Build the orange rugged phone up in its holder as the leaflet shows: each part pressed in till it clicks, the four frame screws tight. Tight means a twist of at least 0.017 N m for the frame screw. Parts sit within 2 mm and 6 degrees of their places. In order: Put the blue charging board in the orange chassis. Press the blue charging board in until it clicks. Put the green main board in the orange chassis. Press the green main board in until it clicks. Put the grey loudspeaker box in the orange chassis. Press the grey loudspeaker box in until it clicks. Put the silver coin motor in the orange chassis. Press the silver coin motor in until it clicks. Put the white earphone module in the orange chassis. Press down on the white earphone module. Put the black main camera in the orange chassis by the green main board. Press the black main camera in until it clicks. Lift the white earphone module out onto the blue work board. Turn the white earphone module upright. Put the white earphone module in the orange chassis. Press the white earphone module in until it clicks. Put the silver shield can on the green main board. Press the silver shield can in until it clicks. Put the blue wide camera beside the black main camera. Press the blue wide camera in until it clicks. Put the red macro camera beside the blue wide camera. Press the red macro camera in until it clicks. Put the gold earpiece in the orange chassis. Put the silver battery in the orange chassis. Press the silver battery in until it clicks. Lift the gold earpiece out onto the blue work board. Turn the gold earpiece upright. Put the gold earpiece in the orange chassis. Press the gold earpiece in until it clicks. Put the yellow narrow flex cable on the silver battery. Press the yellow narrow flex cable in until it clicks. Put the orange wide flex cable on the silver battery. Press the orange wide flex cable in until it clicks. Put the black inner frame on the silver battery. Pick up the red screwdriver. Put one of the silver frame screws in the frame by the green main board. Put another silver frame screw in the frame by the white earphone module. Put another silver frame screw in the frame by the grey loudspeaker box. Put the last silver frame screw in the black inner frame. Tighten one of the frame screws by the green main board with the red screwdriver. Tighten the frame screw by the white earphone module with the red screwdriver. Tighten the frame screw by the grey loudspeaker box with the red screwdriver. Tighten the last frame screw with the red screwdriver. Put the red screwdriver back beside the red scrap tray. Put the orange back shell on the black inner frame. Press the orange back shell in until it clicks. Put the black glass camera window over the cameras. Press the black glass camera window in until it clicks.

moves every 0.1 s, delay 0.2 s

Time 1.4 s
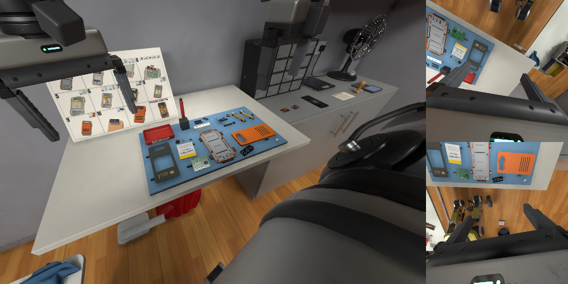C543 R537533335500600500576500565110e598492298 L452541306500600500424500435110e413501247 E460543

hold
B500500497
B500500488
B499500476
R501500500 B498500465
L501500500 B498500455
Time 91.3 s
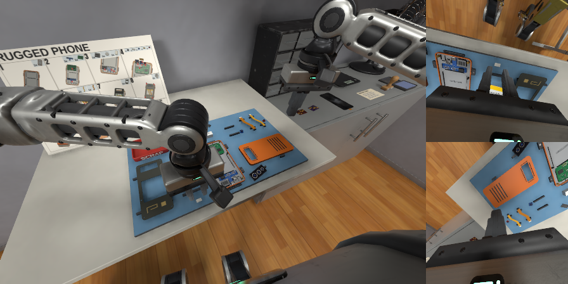C547 R557569341500600500400500498000e611532296 L492592291501600500408501461022e420531288 E485547

L501499499510530488500
L501499499512533488500e473504485
L501499500514533489500
L501500500516532490500
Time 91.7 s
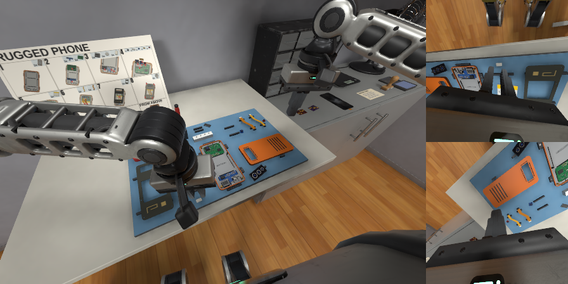C547 R557569341500600500400500498000e611532296 L493591291518598509402518501016e412533284 E485547

L501501499517531491500
L501500499519530492500
L501500499521530493500
L500500499522528493500e479502479
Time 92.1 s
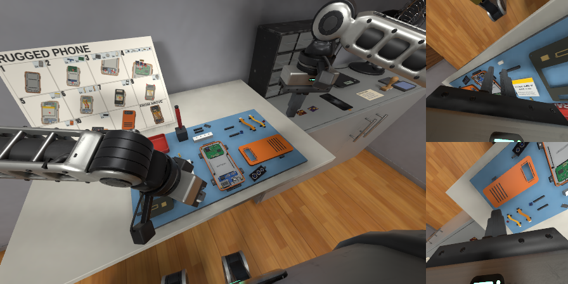C547 R557570341500600500400500498000e612532296 L493592290539590519418525552016e401537277 E485547

L500500499522525494500
L500501499519520496500
L500503499514515497500
L500502499508508498500
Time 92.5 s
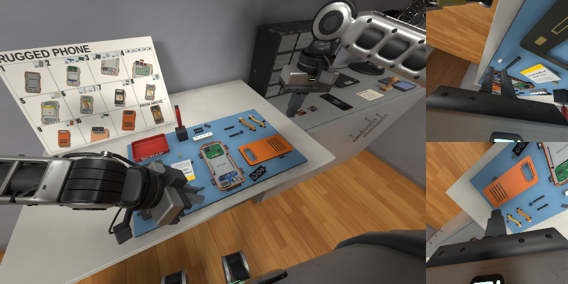C547 R557570341500600500400500498000e612532296 L494592290557578527448508585016e392538268 E485547

hold
hold
hold
L500507501
L500513500
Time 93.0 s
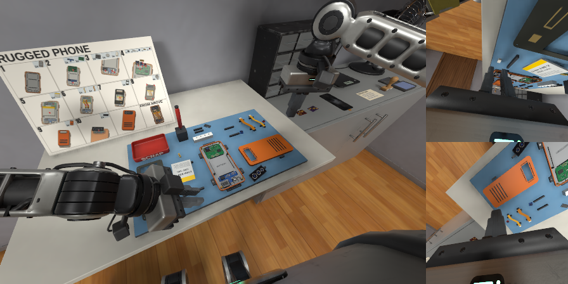C547 R557570341500600500400500498000e612532296 L493592290561574529457500590016e389540264 E485547

L500512500
L500508500
L500506500
hold
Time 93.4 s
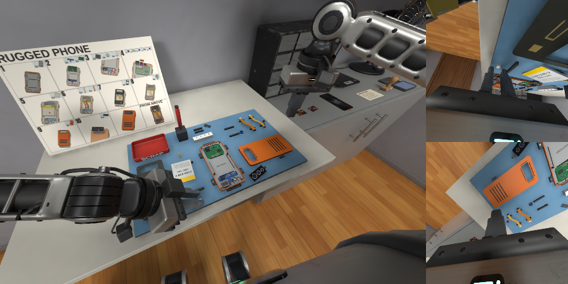C547 R557570341500600500400500498000e612532296 L494596290561574529457500590016e390543264 E485547

L500501500
L500501500500500500496
hold
hold
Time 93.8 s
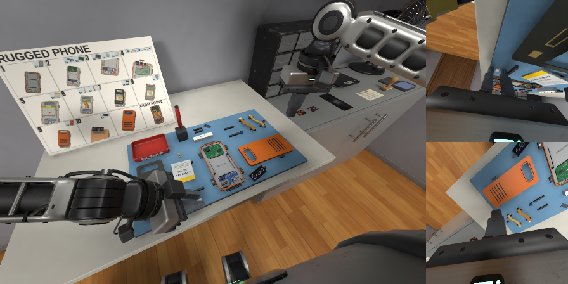C547 R557570341500600500400500498000e612532296 L494598290561574529457500590016e390544264 E485547

L500500500500500501496
hold
L500500500
hold
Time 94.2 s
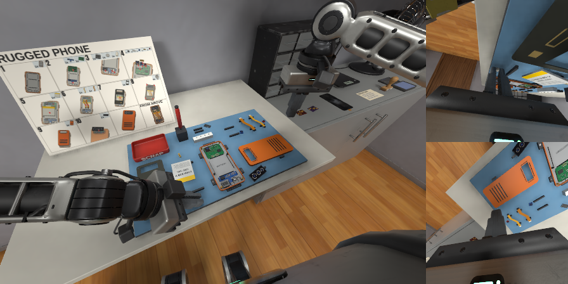C547 R557570341500600500400500498000e612532296 L494598290561574529457500590006e390544264 E485547

L500500500500500499497
hold
hold
L500500500500500500506
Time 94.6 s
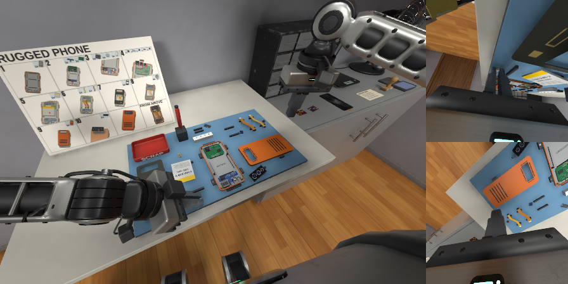C547 R557570341500600500400500498000e612532296 L493598290561574529457500590006e390544264 E485547

hold
hold
hold
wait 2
L500498500
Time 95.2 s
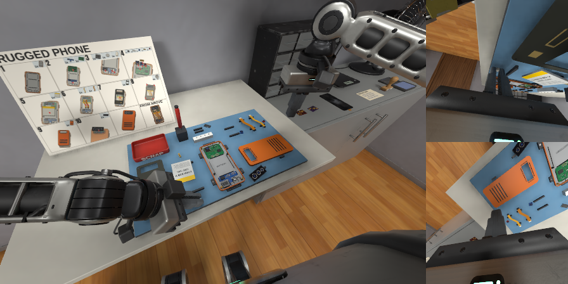C547 R557570341500600500400500498000e612532296 L493598290561574529457500590006e390544264 E485547

L500495500
L500493500
L500492500499500501500
L500495501497500506500
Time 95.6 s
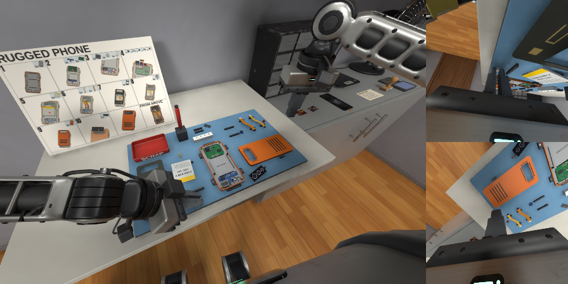C547 R557570341500600500400500498000e612532296 L494597290561574529457500590006e389544264 E485547

L501498501495500512500
L501499501492500517500
L501500500491500520500
L500500500490500522500
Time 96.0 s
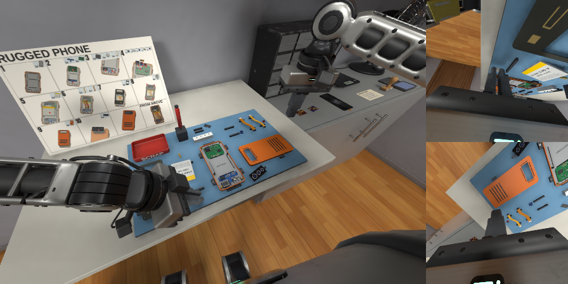C547 R557570341500600500400500498000e612532296 L494595290552582524457500590006e393539269 E485547

L500499500489500524500e543470530
L500499500488500525500
L500500500488500526500
L500500500488500526500
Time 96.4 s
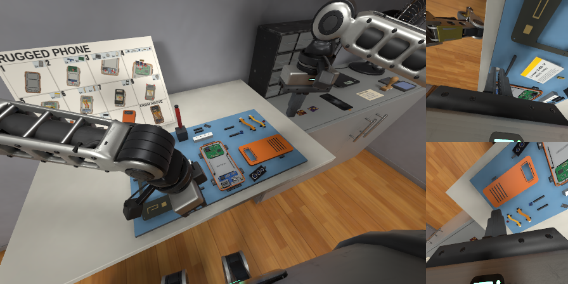C547 R557570341500600500400500498000e612532296 L494595290520597510457500590006e409527283 E485547

L500500500488500526500
L500501500488500525500
L501501500489500524500
L501501499490500522500
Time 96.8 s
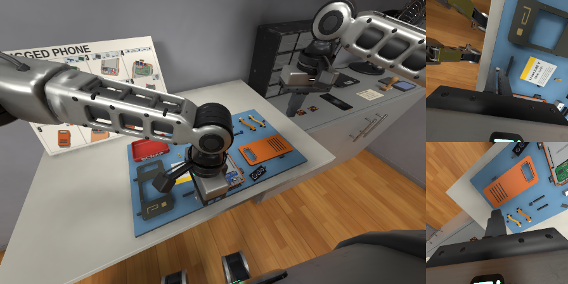C547 R557570341500600500400500498000e612532296 L494595290481598491457500590006e432521291 E485547

L500500500491500520500
L500501501492500518500
L500501501493500515500
L500500500496500508500
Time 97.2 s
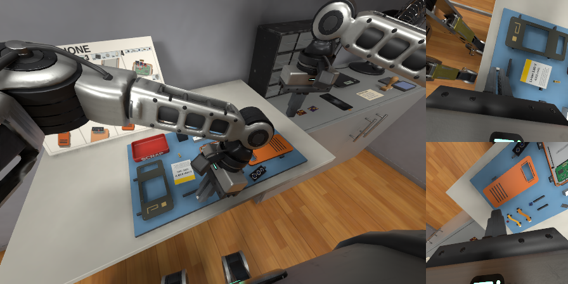C547 R557570341500600500400500498000e612532296 L494595290451584477457500590006e451524293 E485547

L500500500
L500504500
L500507500
L500507500
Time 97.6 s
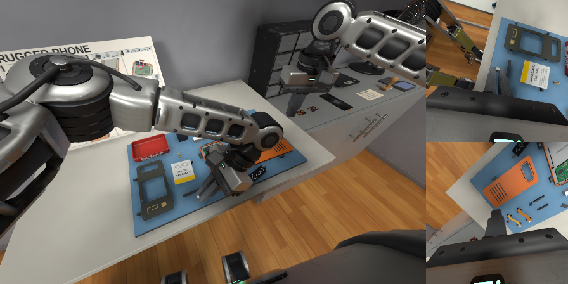C547 R557570341500600500400500498000e612532296 L494595290442577472457500590006e459527293 E485547

L500506500
L500504500
hold
hold
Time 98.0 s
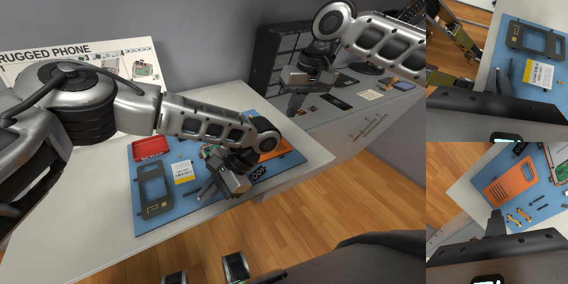C547 R557570341500600500400500498000e612532296 L494598290443577472457500590006e459529293 E485547

L500500500500500500510
L500500500500500500503
hold
L500500500500500500505
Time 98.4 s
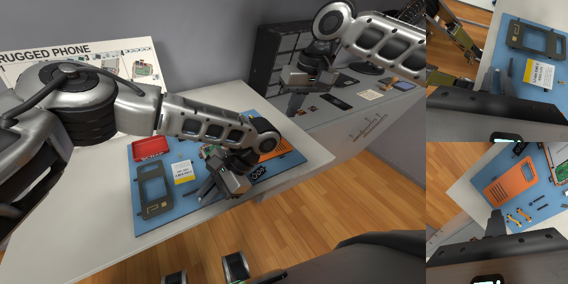C547 R557570341500600500400500498000e612532296 L494598290443577473457500590016e459529293 E485547

hold
hold
hold
L500497500e503496500
L500494500e502493500
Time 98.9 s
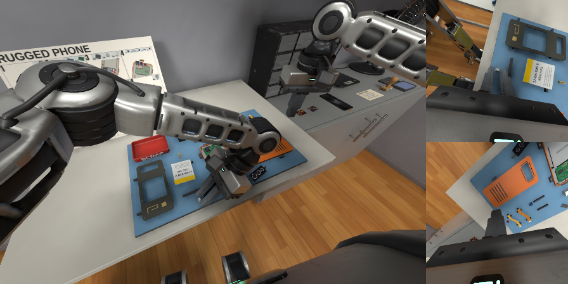C547 R557570341500600500400500498000e612532296 L494598290443577473457500590016e460529293 E485547

L500488500
L500485500
L500490500
hold
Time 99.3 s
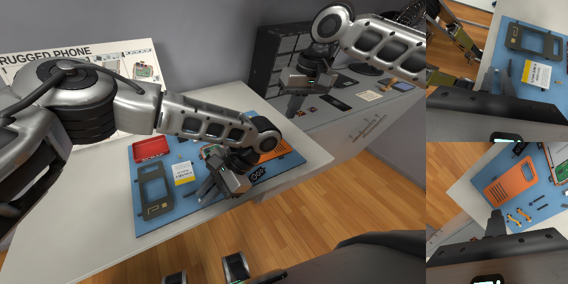C547 R557571341500600500400500498000e612532296 L494597290443577473457500590016e459528293 E485547

hold
hold
L499497500504500493500
L498495499507500485500
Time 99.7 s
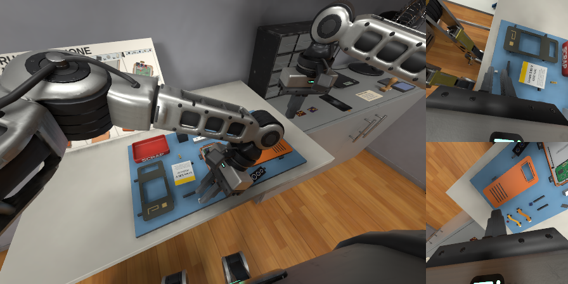C547 R557571341500600500400500498000e612532296 L494594290443577473457500590016e459526293 E485547

L497497499510500478500
L499500500513500473500
L500500500514500471500
L500500500513500471500
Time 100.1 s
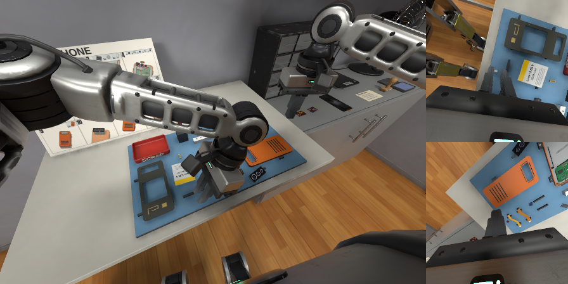C547 R557571341500600500400500498000e612532296 L493593290464592483457500590016e447522293 E485547

L500501500513500471500e443504484
L500501500513500471500
L500501500513500471500
L500502499513500473500
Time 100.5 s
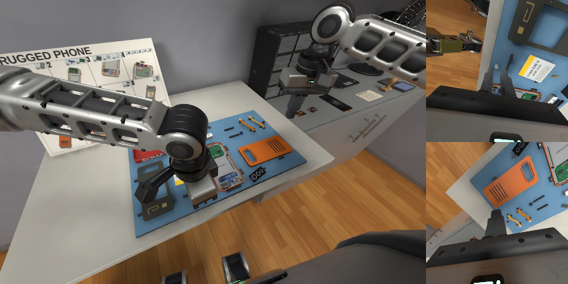C547 R557571341500600500400500498000e612532296 L493593290508600504457500590016e422522288 E485547

L499503499510500478500
L499504499507500484500
L500503500504500492500
L500501500
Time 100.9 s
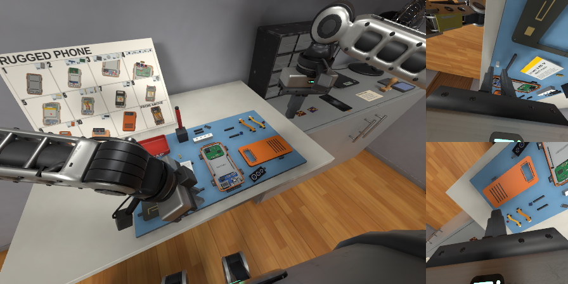C547 R557571341500600500400500498000e612532296 L493594290543588520457500590016e400532276 E485547

L500500500500500500500
hold
hold
hold
L500507501
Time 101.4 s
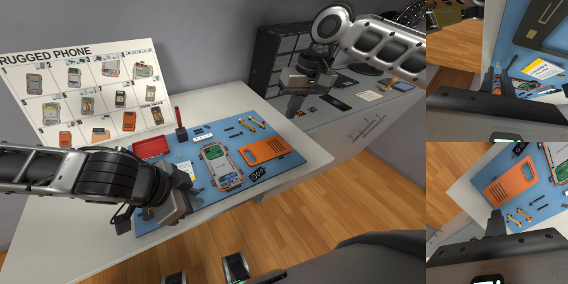C547 R557571341500600500400500498000e612532296 L493594289547585522457500590016e396535273 E485547

L500512501
L500512500
L500509499
L500506499
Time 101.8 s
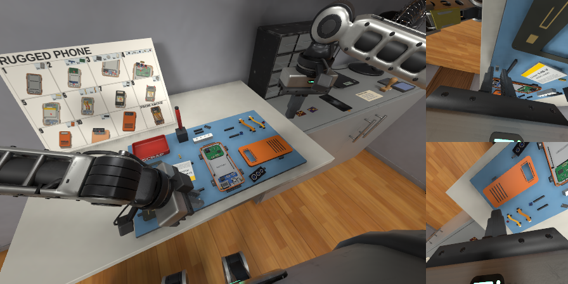C547 R557571341500600500400500498000e612532296 L493598290547585522457500590016e396537273 E485547

hold
L500501500
L500501500500500500496
hold
hold
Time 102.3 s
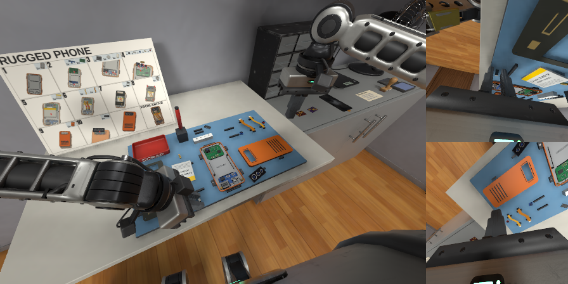C547 R557571341500600500400500498000e612532296 L493600290547585522457500590016e397539273 E485547

hold
L500501501500500500496
hold
hold
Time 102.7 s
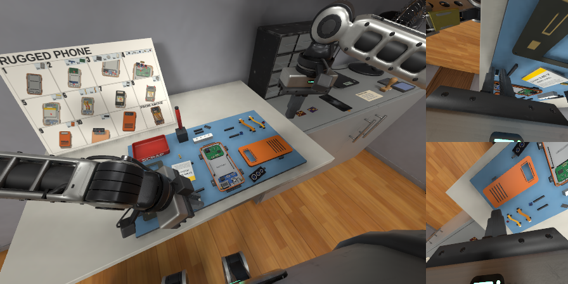C547 R557571341500600500400500498000e612532296 L493600290547585522457500590007e396539273 E485547

L500501500500500500497
hold
hold
L500501500500500500506
hold
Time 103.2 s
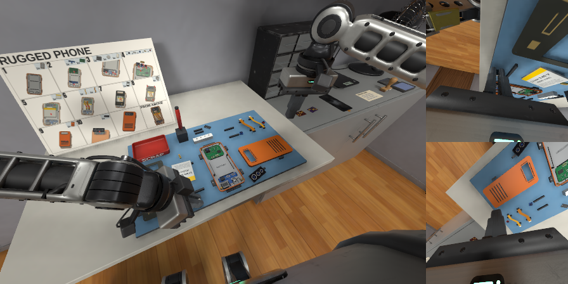C547 R557571341500600500400500498000e612532296 L493600290547585522457500590006e396539273 E485547

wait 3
L500499500
L500497500
L500495500
L500494500500500501500
L500495501497500507500
L501498500493500513500
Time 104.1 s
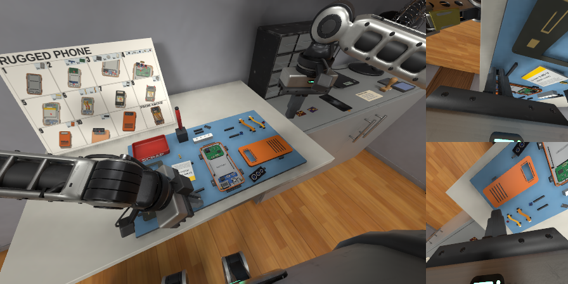C547 R557571341500600500400500498000e612532296 L493599289547585522457500590006e396538272 E485547

Re501500500 L501498501491500518500e534475527
L500498500490500522500
L499498500489500525500
L499499499488500526500
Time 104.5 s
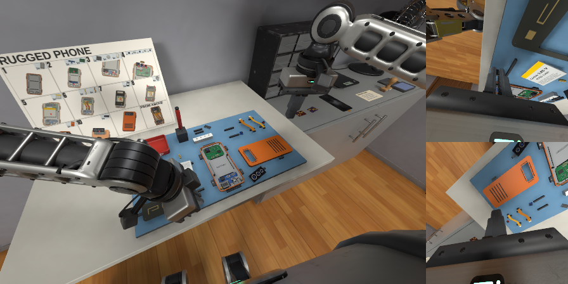C547 R557571341500600500400500498000e612532296 L493597290532594515457500590006e405531280 E485547

L500499499487500526500
L500500499488500526500
L499502500489500525500
L499502500489500523500
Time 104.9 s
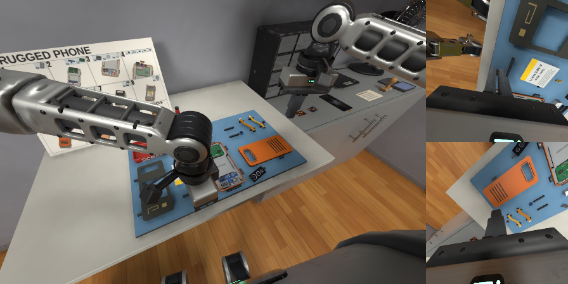C547 R557571341500600500400500498000e612532296 L493596290494600497457500590006e426523290 E485547

L500502500490500520500
L500502500493500516500
L500501500496500509500
L500501500
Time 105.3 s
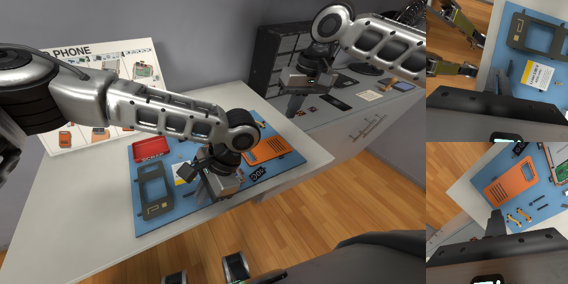C547 R557571341500600500400500498000e612532296 L493597289460589480457501590006e446525293 E485547

L500503500
L500505500
L500505500
L500504500
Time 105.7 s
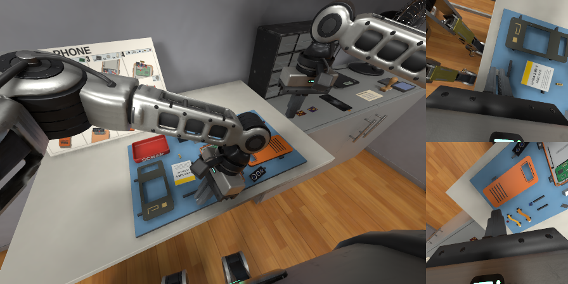C547 R557571341500600500400500498000e612532296 L493598289453585477457500590006e451527293 E485547

Le502498500
L500501500
L500501500
L500501500500500500510
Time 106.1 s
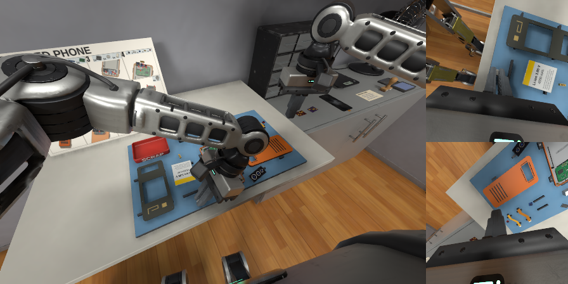C547 R557571341500600500400500498000e612532296 L493599289453585477457500590006e451527293 E485547

L500501500500500500503
L500501500500500500508
hold
hold
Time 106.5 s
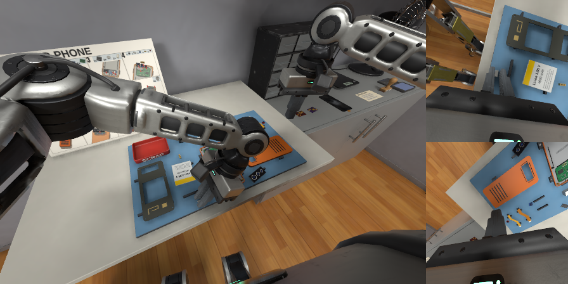C547 R557572341500600500400500498000e612532296 L493600290453585477457500590009e452527293 E485547

hold
L500500500
L500497500
L500494500
L500488500
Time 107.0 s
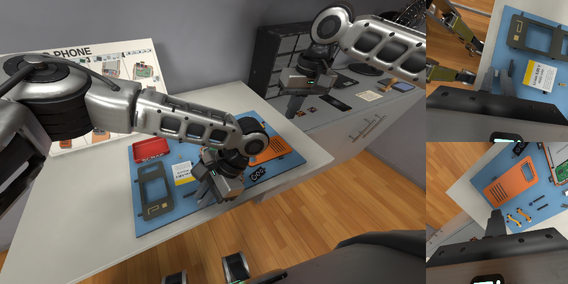C547 R557572341500600500400500498000e612532296 L493600289453585477457500590016e452527293 E485547

L500485500
L500490500
hold
hold
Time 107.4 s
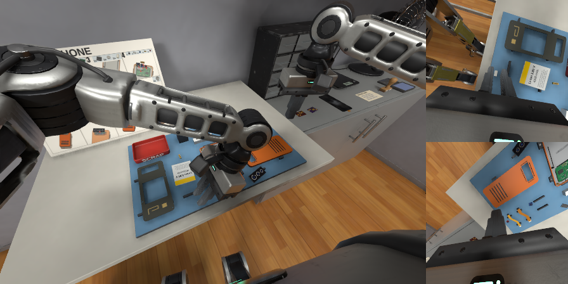C547 R557572341500600500400500498000e612532296 L493595289453585477457500590016e451525293 E485547

L500499500505493499500
L500498500511484498505
L499498501515476497500
L500499502518471496500e484486498
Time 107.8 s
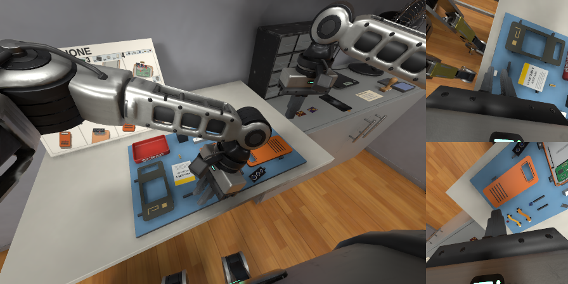C547 R557572341500600500400500498000e612532296 L493594289455587478450496587018e450524293 E485547

L500500502518469496500
L500500501516468495500
L500501501514467494500
L501501501513466493500
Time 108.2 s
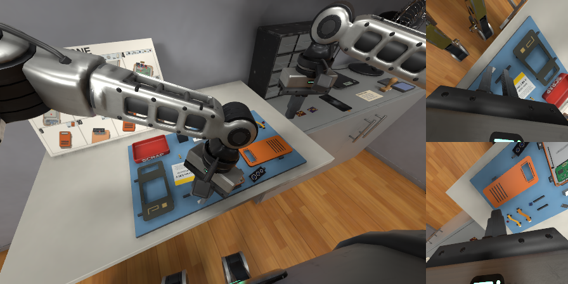C547 R557572341500600500400500498000e612532296 L493594290468594485418481554021e443519292 E485547

L501501501512466493500e481490495
L501500501511466492500
L500500501509466492500
L500501502508468491500
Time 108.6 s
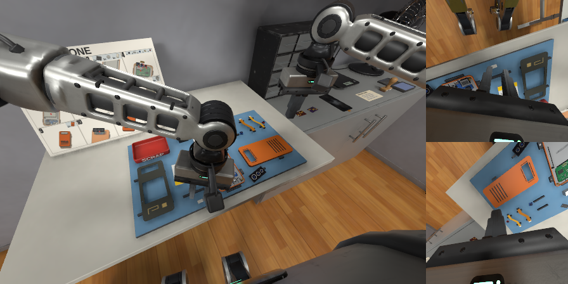C547 R557571341500600500400500498000e612532296 L493594291485599493401485503021e435515291 E485547

L500502501506474492500
L500502501503481494500
L500501501501489497500
hold
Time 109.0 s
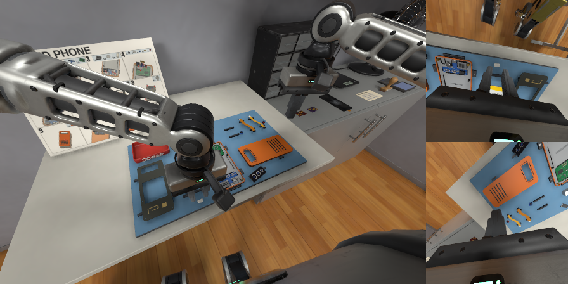C547 R557571341500600500400500498000e612532296 L493594291499600499409499460021e427513289 E485547

hold
L500506500
L500512500
L500512500
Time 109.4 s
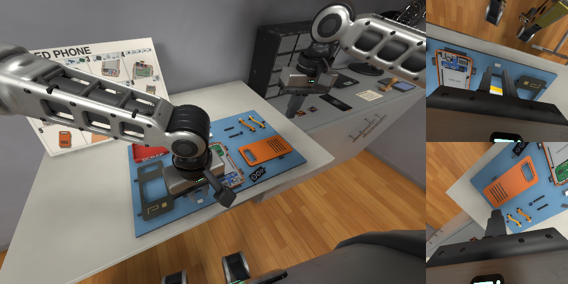C547 R557571341500600500400500498000e612532296 L493595291500600500411500454021e425514288 E485547

L500509500
L500506499500499500500
L500503500
L500501500
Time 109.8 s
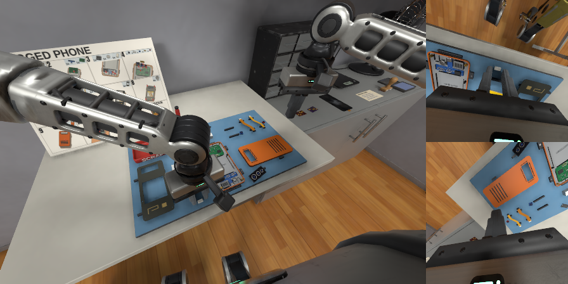C547 R557571341500600500400500498000e612532296 L493599291500600500411500454021e426516289 E485547

hold
L500500500500500500495
hold
hold
hold
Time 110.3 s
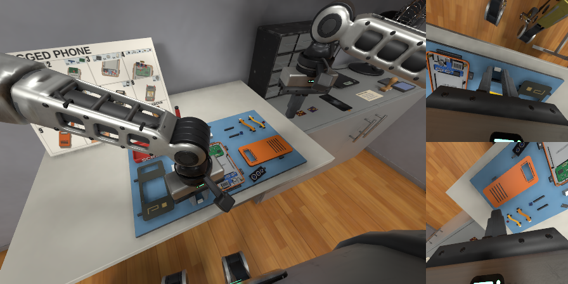C547 R557571341500600500400500498000e612532296 L493600291500600500412500453019e426517289 E485547

L500500500500500500496
hold
hold
hold
